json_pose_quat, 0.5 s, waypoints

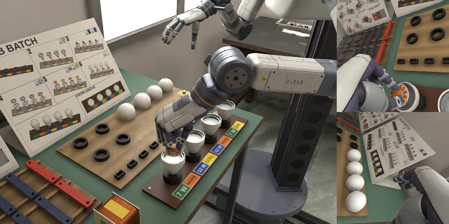R 449 29 987, 30 16 -94, 83 44 34, 96, tips 15 -12 123, 21 106 124, 4 106 125, -13 107 122, -28 104 102. L 478 554 936, 0 0 -100, -100 -6 0, 2, tips 15 -34 125, 16 -57 126, 6 -44 67, -10 -41 59, -21 -41 53. Base. Camera 489 1061 1358, 0 -84 -55, -100 -1 1
{"right": {"position": [0.449, 0.029, 0.987], "rotation": [0.089, 0.507, 0.845, 0.146], "gripper": 0.096, "thumb": [0.015, -0.012, 0.123], "index": [0.021, 0.106, 0.124], "middle": [0.004, 0.106, 0.125], "ring": [-0.013, 0.107, 0.122], "little": [-0.028, 0.104, 0.102]}, "left": {"position": [0.478, 0.554, 0.936], "rotation": [0.000, -0.727, 0.687, 0.001], "gripper": 0.002, "thumb": [0.015, -0.034, 0.125], "index": [0.016, -0.057, 0.126], "middle": [0.006, -0.044, 0.067], "ring": [-0.010, -0.041, 0.059], "little": [-0.021, -0.041, 0.053]}, "base": [0.000, 0.000, 0.000]}

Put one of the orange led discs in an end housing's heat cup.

{"right": {"position": [0.449, 0.030, 0.988]}, "left": {"position": [0.478, 0.554, 0.915], "rotation": [0.003, -0.746, 0.666, -0.013], "gripper": 0.000, "thumb": [0.016, -0.041, 0.123], "index": [0.017, -0.050, 0.124], "ring": [-0.010, -0.042, 0.058], "little": [-0.021, -0.041, 0.054]}}
